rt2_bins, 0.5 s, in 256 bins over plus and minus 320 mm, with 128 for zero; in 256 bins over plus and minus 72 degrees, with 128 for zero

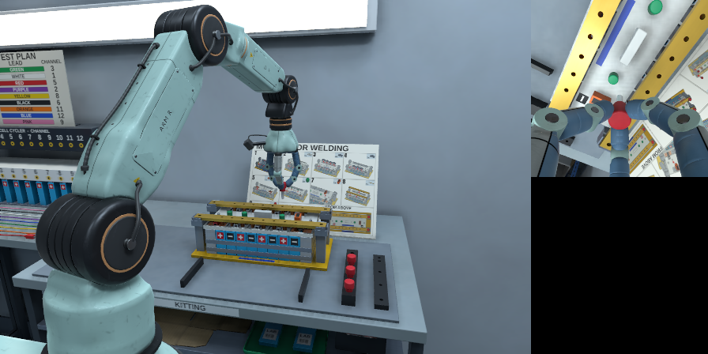R 536 -149 209, -1 -1 -100, 100 -1 -1, 15, tips 0 -15 145, 13 8 146, -14 8 146. Base. Camera -453 -362 526, 93 24 -28, 25 -97 -3

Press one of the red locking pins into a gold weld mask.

0 139 183 128 128 128 128 231 128 128 128 128 128 128 128 128 128 128 128 128
